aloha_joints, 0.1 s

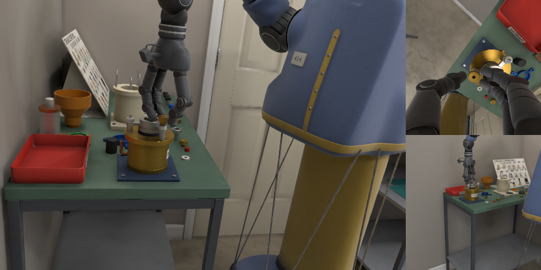R joints 134 10 -129 114 -47 29 -97, 654 33 162, -1 0 -100, 29 -96 0, 28, tips 0 -26 176, 15 25 178, -15 24 178. Torso joints 625. Camera 1015 742 400, -53 -78 -33, -85 52 13
[2.337, 0.177, -2.248, 1.990, -0.821, 0.501, -1.692, 0.18, 0.000, -0.026, 0.176, 0.015, 0.025, 0.178, -0.015, 0.024, 0.178, 0.625]

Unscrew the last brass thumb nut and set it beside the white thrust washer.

[2.303, 0.201, -2.204, 1.982, -0.878, 0.492, -1.278, 0.19, 0.000, -0.027, 0.176, 0.015, 0.025, 0.178, -0.015, 0.024, 0.178, 0.625]
